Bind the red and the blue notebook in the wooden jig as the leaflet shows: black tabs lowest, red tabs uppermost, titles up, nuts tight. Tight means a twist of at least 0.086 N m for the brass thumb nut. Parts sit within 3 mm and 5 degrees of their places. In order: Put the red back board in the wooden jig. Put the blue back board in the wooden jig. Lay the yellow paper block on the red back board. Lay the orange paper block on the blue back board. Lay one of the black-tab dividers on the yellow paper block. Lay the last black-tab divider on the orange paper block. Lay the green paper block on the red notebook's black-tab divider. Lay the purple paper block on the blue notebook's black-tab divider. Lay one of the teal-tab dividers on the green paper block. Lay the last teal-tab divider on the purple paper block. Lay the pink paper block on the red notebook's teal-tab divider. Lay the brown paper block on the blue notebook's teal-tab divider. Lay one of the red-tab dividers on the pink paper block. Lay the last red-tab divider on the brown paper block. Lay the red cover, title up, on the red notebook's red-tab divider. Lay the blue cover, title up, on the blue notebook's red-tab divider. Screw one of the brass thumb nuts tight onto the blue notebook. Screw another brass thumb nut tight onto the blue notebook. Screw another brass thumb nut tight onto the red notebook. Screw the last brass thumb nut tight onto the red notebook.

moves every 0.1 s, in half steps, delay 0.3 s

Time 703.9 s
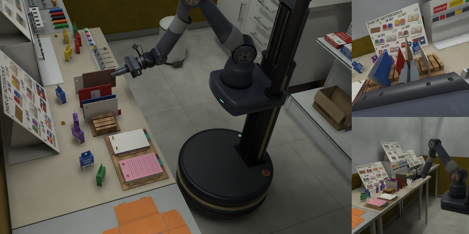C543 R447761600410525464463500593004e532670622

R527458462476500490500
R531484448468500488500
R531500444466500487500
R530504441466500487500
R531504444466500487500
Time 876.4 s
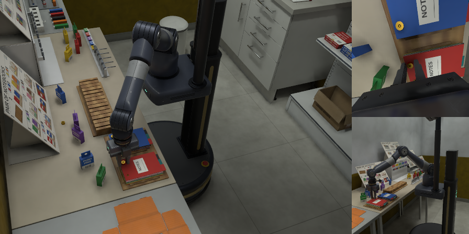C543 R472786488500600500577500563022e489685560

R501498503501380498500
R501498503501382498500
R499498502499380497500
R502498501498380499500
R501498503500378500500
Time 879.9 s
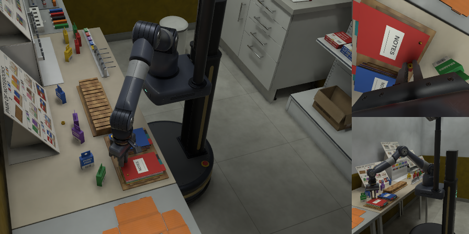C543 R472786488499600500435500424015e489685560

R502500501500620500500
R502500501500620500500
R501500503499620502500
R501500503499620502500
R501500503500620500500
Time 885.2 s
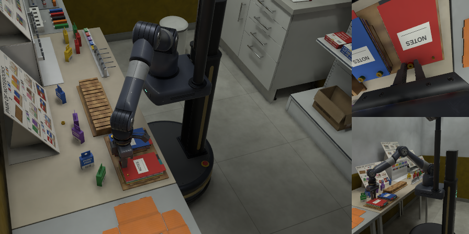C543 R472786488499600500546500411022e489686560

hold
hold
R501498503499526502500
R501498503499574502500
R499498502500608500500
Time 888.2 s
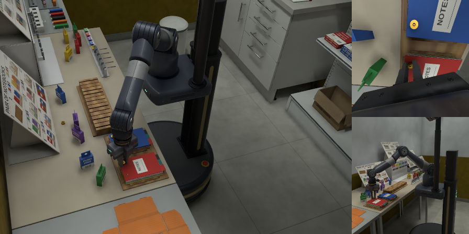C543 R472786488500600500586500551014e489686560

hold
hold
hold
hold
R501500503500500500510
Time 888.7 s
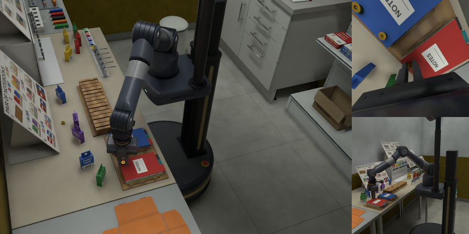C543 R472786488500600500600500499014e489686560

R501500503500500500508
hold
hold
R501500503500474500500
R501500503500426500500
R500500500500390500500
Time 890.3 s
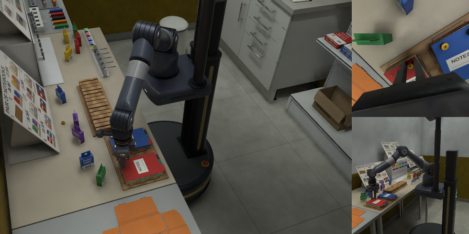C543 R472786488500600500477500597022e489686560

R501500503500380500500
R501500503501380498500
R501500503501378498500
R501500503500380500500
R501500503500382500500
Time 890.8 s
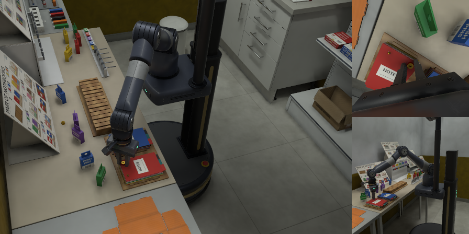C543 R472786488500600500401500510022e489686560

R502500501500380500500
R502500501501380498500
R502500501501380498500
R502500501499378497500
R503500502498378499500
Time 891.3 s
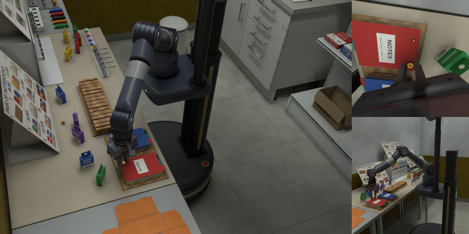C543 R472786488499600500439500421022e489686560

R501500503500380500500
R502500504500378500500
R501500503501378498500
R501500503501406498478
R501500503500454500500
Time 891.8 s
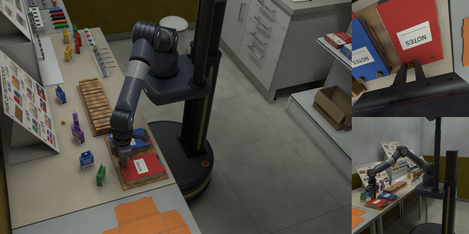C543 R472786488500600500544500410022e489686560

hold
hold
R501500503500500500500
hold
R501500503500528500500
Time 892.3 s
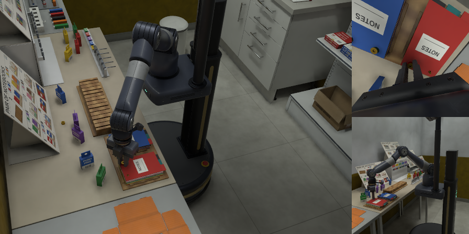C543 R472786488500600500590500456015e489686560

R501500503500576500500
R501500503500610500500
R501500503500622500500
R501500503502624501500
R501500503502622501500
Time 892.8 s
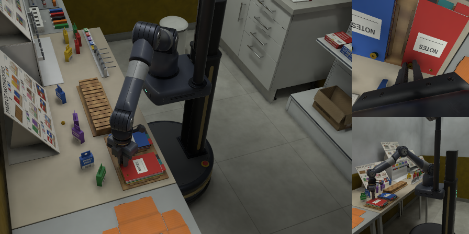C543 R472786488500600500570500428015e489686560

R501500503502622501500
R499500502500622500500
R498502503500622500500
R498502503502624501500
R500502504502622501500
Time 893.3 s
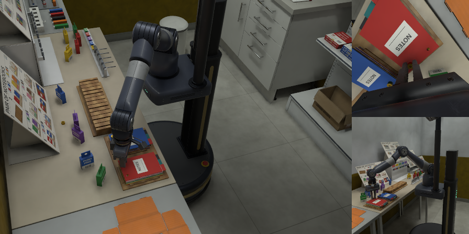C543 R472786488500600500476500403014e489686560

R500502504502624501500
R500502504502622501500
R500502504502622501500
R502502504502620501500
R502502504502622501500
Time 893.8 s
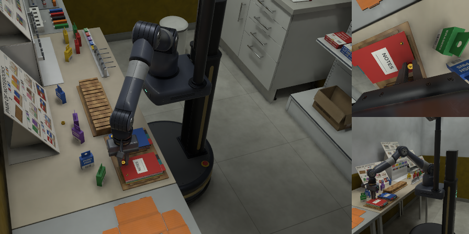C543 R472786488500600499402500480014e489686560

R502502504502626501500
R502502504500624500500
R503502502500622500500
R503502502500624500500
R503502502500622500500
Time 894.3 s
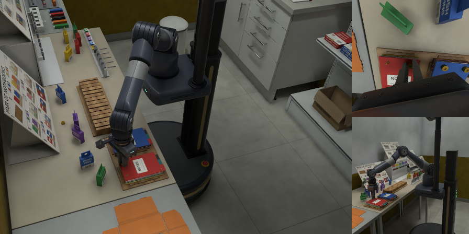C543 R472786488500600500448500586014e489686560

R503502502500624500500
R504502500500624500500
R503502499502622501500
R503502499500624500500
R503502499500624500500
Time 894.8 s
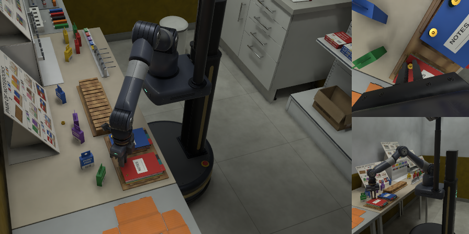C543 R472786489500600500555500584014e489685560

R503502499500596500500
R502502501500548500500
R502502501500514500500
hold
hold
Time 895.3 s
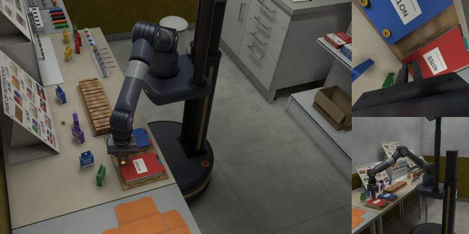C543 R472787489500600500600500502014e489686560

hold
R502502501500500500510
R502502501500500500508
hold
hold
R502502501500474500500
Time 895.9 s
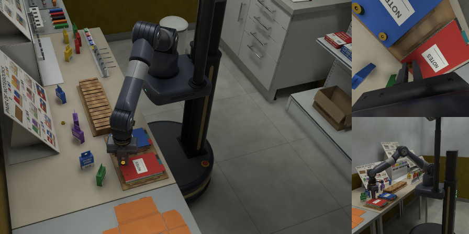C543 R472786488500600500600500499021e489686560

R499502502500426500500
R501502503500392500500
R500502504500380500500
R501502503500380500500
R500502504501378498500
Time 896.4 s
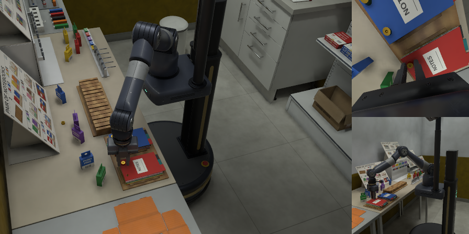C543 R472786488500600500594500534022e489686560

R501502503501380498500
R503502502500380500500
R505502503500380500500
R504502505501380498500
R502502504501380498500
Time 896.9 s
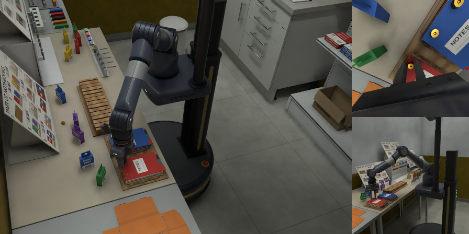C543 R472786488500600500510500599022e489686560

R502502504501378498500
R502502504502380501500
R502502504502378501500
R504502505501378498500
R501502505501380498500
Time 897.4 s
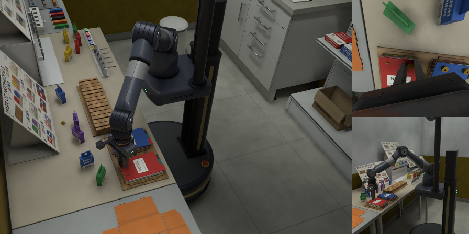C543 R472786488500600499421501562022e489686560

R501502505502380501500
R503502502500380500500
R502502504501380498500
R500502504500380500500
R502502501500380500500
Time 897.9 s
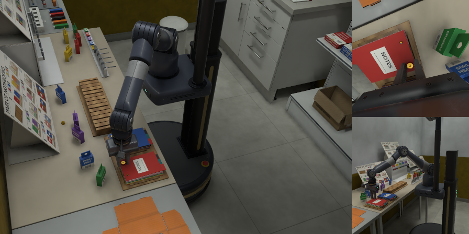C543 R472786488500600500416500445021e489686560

R504502500501380498500
R503502502501380498500
R504502505501378498500
R504502505500380500500
R502502504500380500500
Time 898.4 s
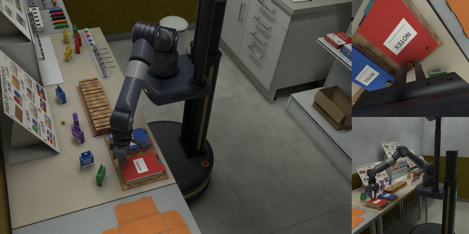C543 R472786488500600500513500401022e489686560

R502502504501406498478
R502502504501452498500
hold
hold
R502502504500528500500
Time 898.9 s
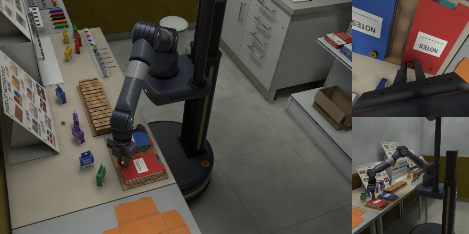C543 R472786488500600500589500454016e489686560

R502502504500576500500
R502502504502608501500
R503502502502620501500
R502502501500624500500
R502504501500624500500
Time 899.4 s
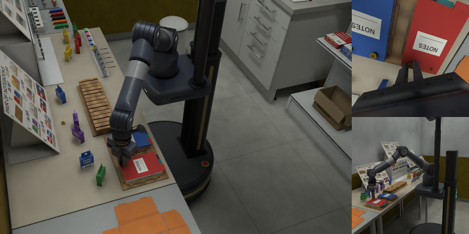C543 R472786488500600500576500435015e489686560

R502504501502624501500
R502504501502622501500
R501504503500624500500
R501504503500626500500
R501504503502626501500
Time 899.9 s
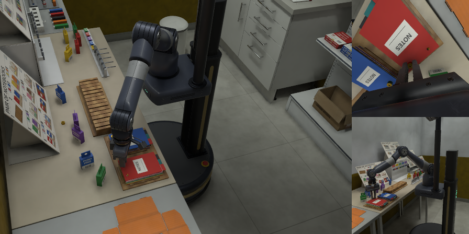C543 R472787488500600500466500406014e489686560

R501504503502624501500
R501504503500626500500
R501504503500622500500
R501504503502624501500
R502504501502624501500
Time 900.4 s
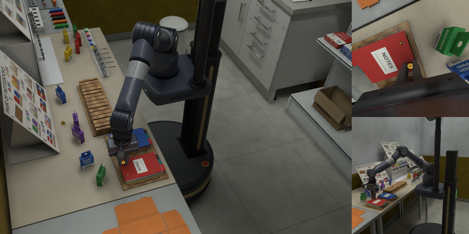C543 R472787488500600500401500490014e489686560

R502504501501624503500
R502504501501626503500
R502504501500626500500
R502504501500624500500
R502504501501624503500
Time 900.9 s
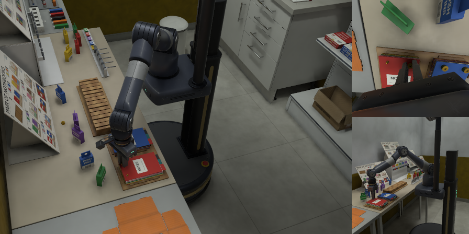C543 R472787488500600500438500578014e489686560

R502504501502624501500
R502504501500624500500
R502504501499626502500
R499504502501626503500
R500504504500626500500
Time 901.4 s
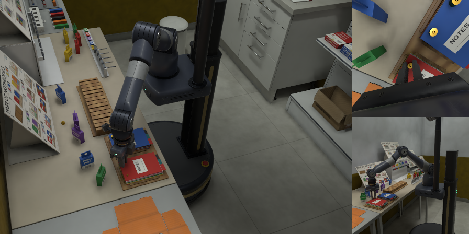C543 R472787488500600500554500584014e489686560

R501504503500598500500
R502504501500550500500
hold
hold
hold
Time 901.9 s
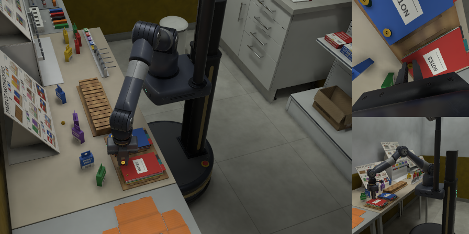C543 R472787489500600500600500503015e489686560

hold
R500504500500504500510
hold
R503504499
hold
R502494504498500499500
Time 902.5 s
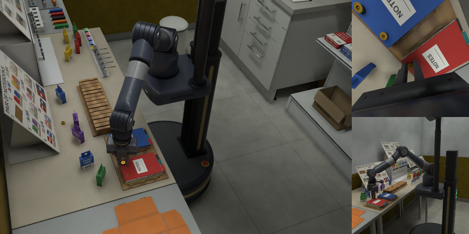C543 R471787489500600501600500500024e488686560

R498474508498496499500
R476458521499480502500
R449454542499456502500
R432458560500440500500
R426460566499434497500
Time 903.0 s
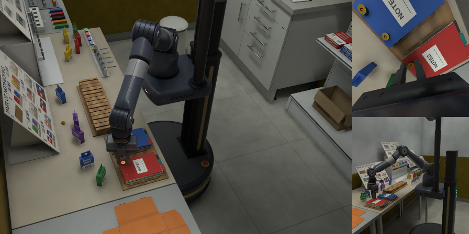C543 R471784489500600500600500503025e489684561

R426464566501432498500
R424468566500432500500
R423472568500432500500
R422474570500430500500
R424480569500430500500
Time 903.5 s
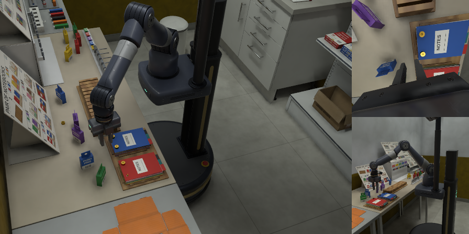C543 R452773505500600500582500557025e481674572

R421484571500430500500
R422488570500430500500
R421490571500428500500
R422494570500432500500
R421498571500432500500
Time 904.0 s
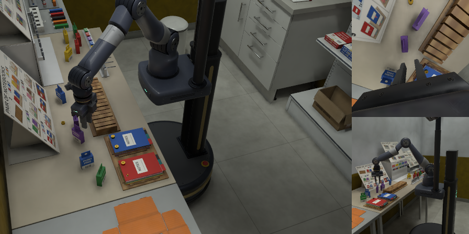C543 R431768523500600500531500595025e473667584

R421506571500430500500
R423516568500432500500
R438538554499446502500
R462566536501466503500
R484572519502484501500
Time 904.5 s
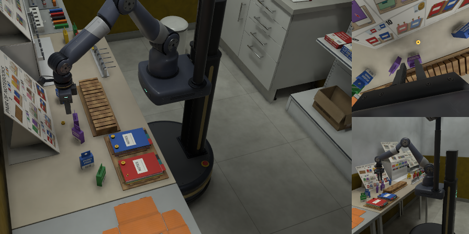C543 R409768542501600500467501595025e463667592

R496562507
R501538503
hold
hold
hold
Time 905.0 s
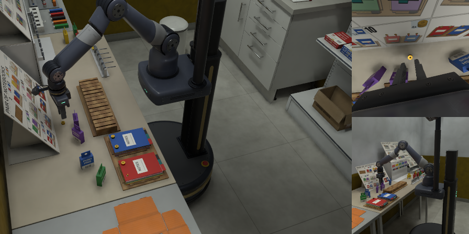C543 R401784548501600500447500585025e454674592

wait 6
R500500504
hold
hold
hold
R499512502500496500500
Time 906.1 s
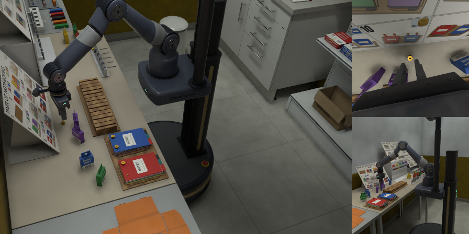C543 R401785549500600500447500585025e453675591

R496528502499492502500
R495534501499490502500
R497532501500492500500
R499528502
R501522503
R499510502
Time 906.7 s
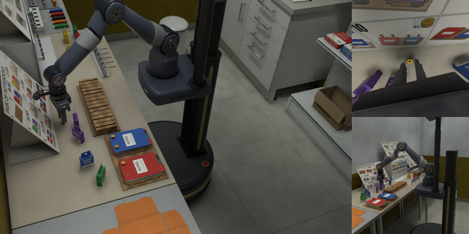C543 R400790549500600500443500582025e451678590

hold
hold
R502500501500500500475
hold
R501500503
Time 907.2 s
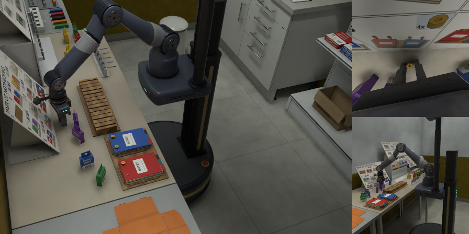C543 R400795549500600500442500581025e449680589

hold
hold
hold
R501476503
R501446503
R502414501
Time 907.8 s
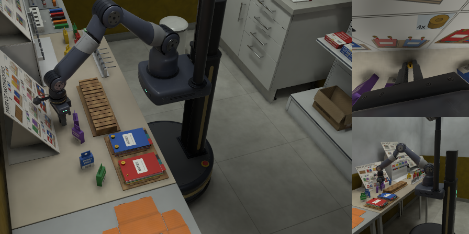C543 R400795548500600500442500581015e449680589

R503398499500496500500
R513394489498482499500
R529408478498464499500
R546440462500442500500
R557474450500426500500
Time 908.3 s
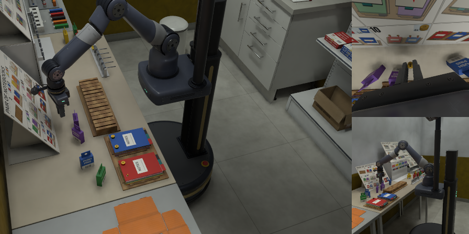C543 R400778548500600500441500581015e455672593

R563492444500418500500
R565496445500418500500
R565498445500416500500
R564500447499416497500
R562500446499416497500
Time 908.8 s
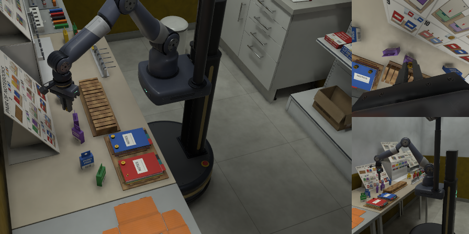C543 R414765536500600500405500530014e466666590

R562502446498418499500
R562504446500418500500
R561506448500418500500
R561508448498418499500
R561508448498416499500
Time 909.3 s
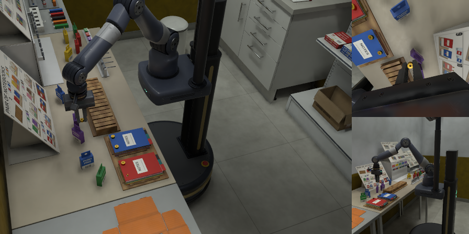C543 R431765520500600500412500453014e473668582

R562510446498416499500
R561512448498418499500
R561514448498418499500
R562516446500416500500
R559518447500418500500
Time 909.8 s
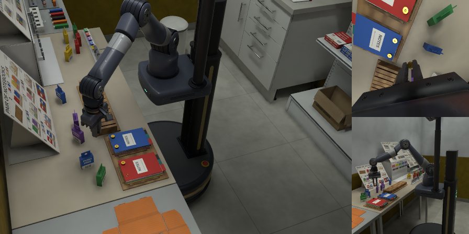C543 R448768506500600501470501405014e480672574

R558518449498418499500
R560520450498418499500
R561522448498416499500
R558524449498420499500
R555524451498424499500
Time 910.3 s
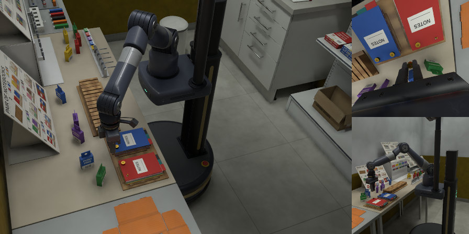C543 R465773491500600501546501411014e487681564

R542522464500442500500
R528518480500462500500
R515510490498480499500
hold
hold
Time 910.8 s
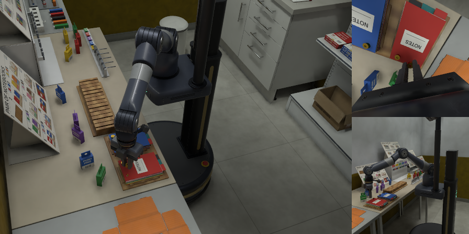C543 R478779479500600501589501455014e492690557

hold
hold
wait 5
R493506491
R489514484
R491518488
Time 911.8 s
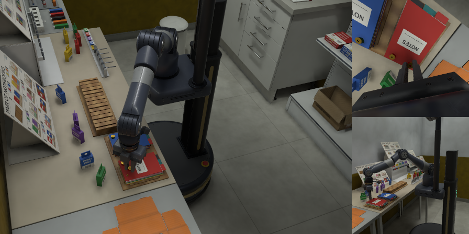C543 R480781478500600500593500463015e493692556

R497514494
R498512499
R499510502
hold
hold
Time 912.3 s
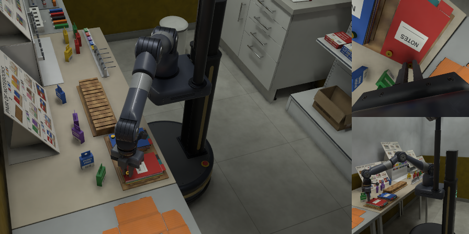C543 R478785474500600500593500463015e492697553

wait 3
R501502503500550500500
R501502503500600500500
R501502503500620500500
R501502503500622500500
R501502503500620500500
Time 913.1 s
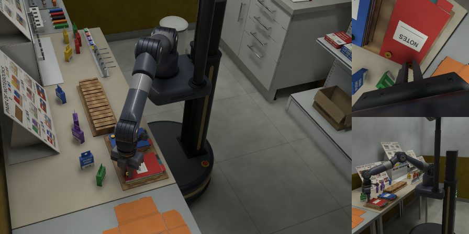C543 R478786475500600500581500441014e492698553

R501502503502622501500
R501502503502620501500
R501502503500622500500
R501502503500622500500
R501502503500624500500
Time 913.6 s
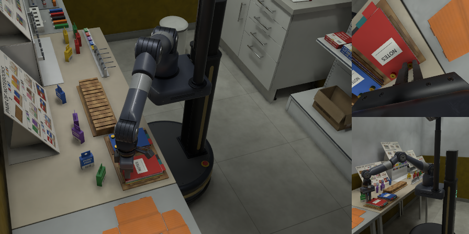C543 R478786474500600500483500402014e492698553

R501502503502622501500
R501502503502622501500
R501502503500620500500
R501502503499624502500
R501502503500622500500
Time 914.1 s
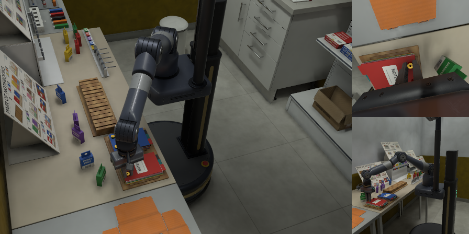C543 R478786475500600500404500472014e492698553

R501502503500622500500
R501502503500620500500
R501502503500622500500
R501502503500620500500
R501502503500622500500
